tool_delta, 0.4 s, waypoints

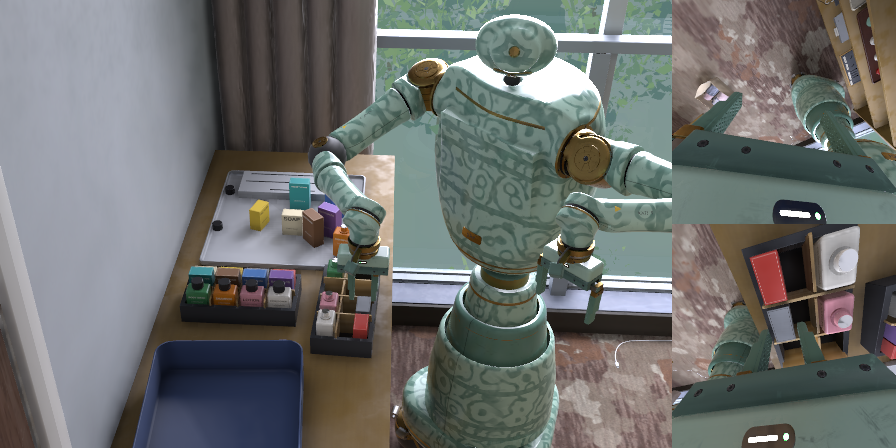R 59 1255 1533, 0 100 0, -99 0 11, 37. L 456 1135 1360, 0 100 0, -65 0 76, 110. Base. Camera 1352, 0 57 82, 100 0 0

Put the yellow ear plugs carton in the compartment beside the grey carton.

R443548471500500502510 L500500500 B500500500
